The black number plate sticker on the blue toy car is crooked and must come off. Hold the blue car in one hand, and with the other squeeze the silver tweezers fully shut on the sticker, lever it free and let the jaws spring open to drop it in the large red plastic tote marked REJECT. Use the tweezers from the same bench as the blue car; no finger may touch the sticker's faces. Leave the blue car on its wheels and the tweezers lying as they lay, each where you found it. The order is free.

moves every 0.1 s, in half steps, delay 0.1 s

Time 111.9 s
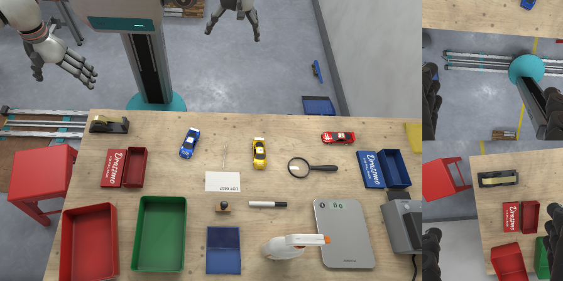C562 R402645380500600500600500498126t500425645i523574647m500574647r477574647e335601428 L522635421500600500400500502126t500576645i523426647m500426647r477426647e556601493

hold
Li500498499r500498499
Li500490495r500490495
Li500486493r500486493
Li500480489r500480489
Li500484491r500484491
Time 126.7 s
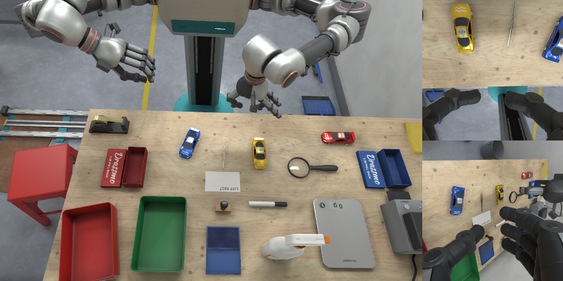C562 R459642381571571499571429499019t500481645i523518646m500518646r477518646e368642438 L535674377500600500401500512026t500523629i523397629m500479631r477397629e606625420

L489526477
L476554454
L471566444
L471566444
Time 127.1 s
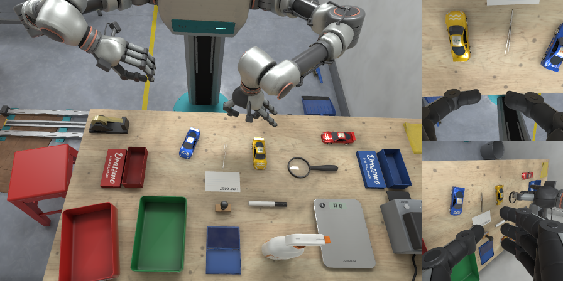C562 R459642382571571499571429499019t500481645i523518646m500518646r477518646e368642438 L532682371500600501401500513026t500523629i523397629m500479631r477397629e602628417

L471564446
L472564449
L472564449
L471564446
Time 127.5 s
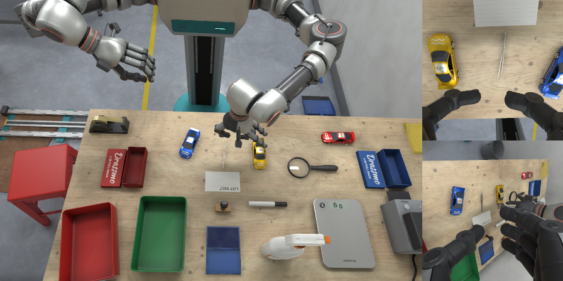C562 R459642382571571499571429499019t500481645i523518646m500518646r477518646e368642438 L526696359500600501401500512026t500523629i523397629m500479631r477397629e592636411

L471566444
L474560449
L484536470
hold
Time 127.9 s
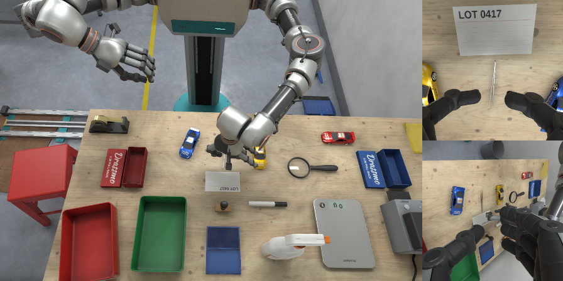C562 R459642381571571499571429499019t500481645i523518646m500518646r477518646e368642438 L520709348500600501401500513026t500523629i523397629m500479631r477397629e579645407

L500500500
L502500500498500500500
L499504504
L495522530
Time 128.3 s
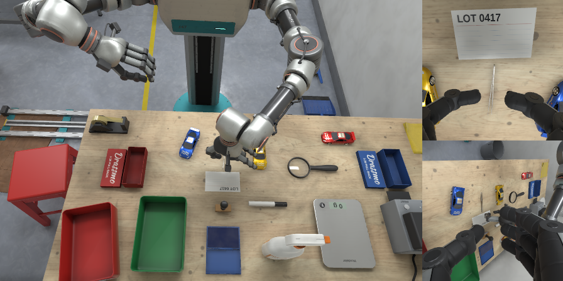C562 R459642382571571499571429499019t500481645i523518646m500518646r477518646e368642438 L520710348500600500401500512026t500523629i523397629m500479631r477397629e578646406

L494540554
L498548547
L500548527
L500544510
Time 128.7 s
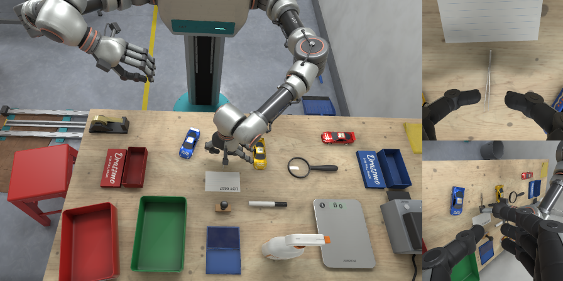C562 R459642382571571499571429499019t500481645i523518646m500518646r477518646e368642438 L519718356500600500401500512026t500523629i523397629m500479631r477397629e583648407

L500534502
L498524500
L500520502
L498512502
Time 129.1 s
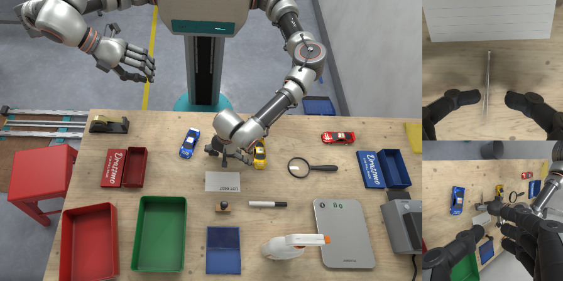C562 R459642381571571499571429499019t500481645i523518646m500518646r477518646e368642438 L519725357500600500401500512026t500523629i523397629m500479631r477397629e584652407

L494504501
L490502500e488494497
L488502499
L487500501
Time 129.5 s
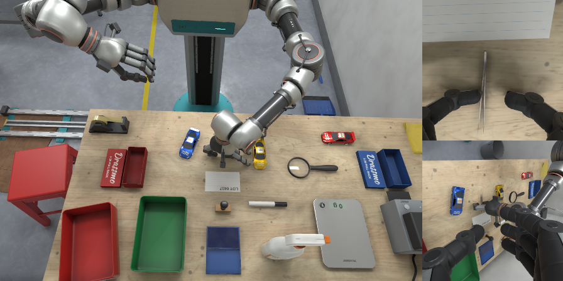C562 R459642381571571499571429499019t500481645i523518646m500518646r477518646e368642438 L517727357500600500401500512026t500523629i523397629m500479631r477397629e582652407

L491500502
L501494496
L511488486
L511484470
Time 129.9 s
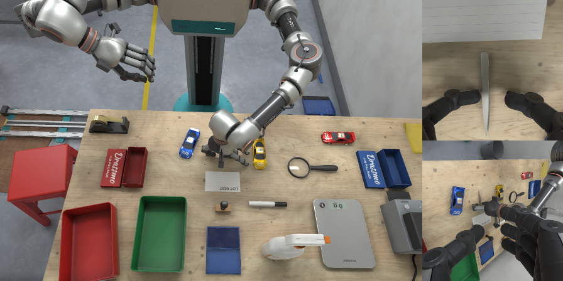C562 R459642381571571499571429499019t500481645i523518646m500518646r477518646e368642438 L516726357500600500401500513026t500523629i523397629m500479631r477397629e581652406

L504484456
L497490460
L496496470
hold
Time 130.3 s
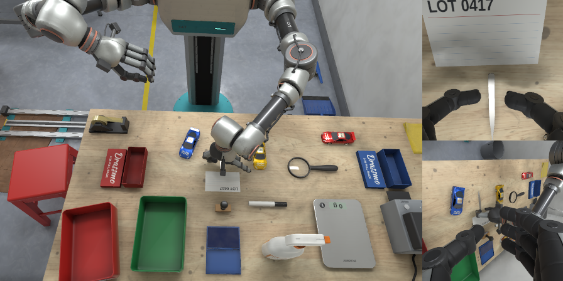C562 R459642381571571499571429499019t500481645i523518646m500518646r477518646e368642438 L517723349500600501401500512026t500523629i523397629m500479631r477397629e577652406

L501500496
hold
hold
L500506500500498500500
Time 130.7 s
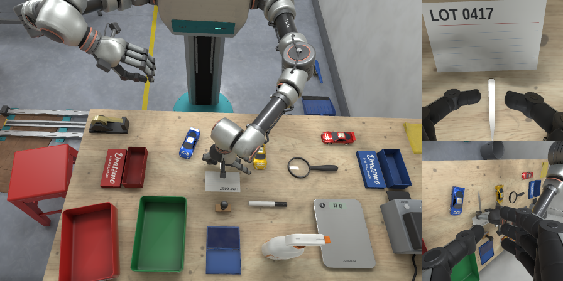C562 R459642381571571499571429499019t500481645i523518646m500518646r477518646e368642438 L517723348500600500401500512026t500523629i523397629m500479631r477397629e575652406

L500512498500494500500
L502514498500492500500
L502514498500492500500
L502514500500492500500
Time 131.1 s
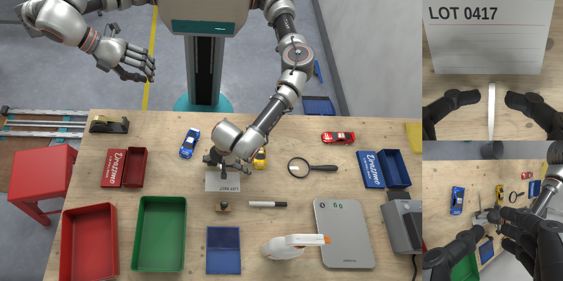C562 R459642381571571499571429499019t500481645i523518646m500518646r477518646e368642438 L517725347500600500400500508026t500523629i523397629m500479631r477397629e575654406

L502514500500494500500
L502508500500496500500
L500502500
hold
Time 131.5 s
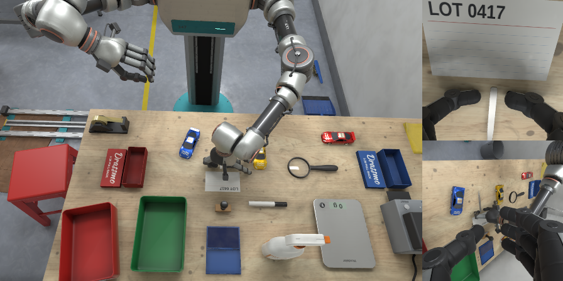C562 R459642381571571499571429499019t500481645i523518646m500518646r477518646e368642438 L518728347500600500400500504026t500523629i523397629m500479631r477397629e575655406

hold
L500502500
L500504500
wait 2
Lt500494500m500505500
L500502500
hold
